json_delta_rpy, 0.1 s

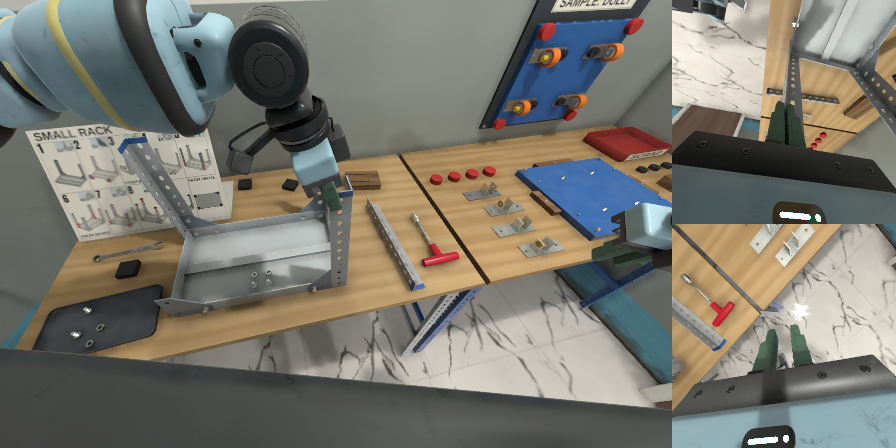R 405 -423 237, 32 -9 -94, -27 -96 0, 19. L 428 33 304, 9 -27 -96, 96 29 1, 2. Base. Head 5 49. Camera 142 6 576, 66 5 -75, 8 -100 0

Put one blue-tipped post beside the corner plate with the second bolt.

{"left": {"position": {"x": 0.4, "y": 0.6, "z": -1.7}, "grip": 0.00}}
